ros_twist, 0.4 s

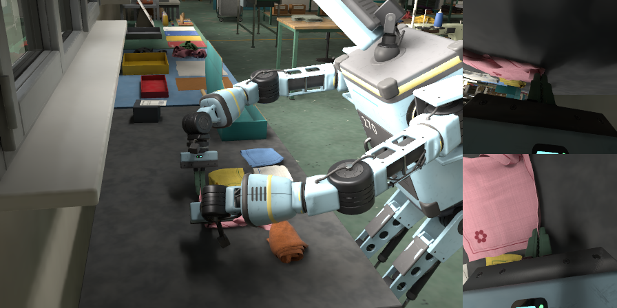R 648 -37 30, 0 38 -93, 100 0 0, 2. L 646 129 29, -1 -74 -67, 100 -1 0, 2. Base. Camera 792 1245 710, -17 -90 -40, -98 18 2

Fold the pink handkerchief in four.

right_twist: {linear: {x: 0.003, y: 0.001, z: -0.001}, angular: {x: -0.02, y: 0.00, z: 0.00}}
right_gripper: {position: 0.004}
left_twist: {linear: {x: 0.002, y: 0.000, z: -0.002}, angular: {x: 0.00, y: 0.00, z: 0.00}}
left_gripper: {position: 0.000}
cmd_vel: {linear: {x: 0.000, y: 0.000}, angular: {z: 0.000}}
